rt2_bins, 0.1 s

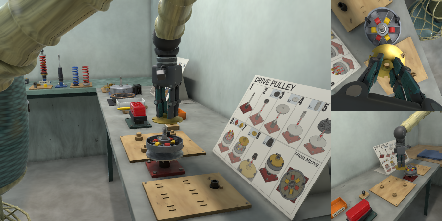R 593 -146 959, 1 -1 -100, -49 87 -1, 27. Camera 122 -948 1186, 49 84 -23, 87 -50 0

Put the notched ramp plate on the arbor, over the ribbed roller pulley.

0 118 115 132 128 128 128 215
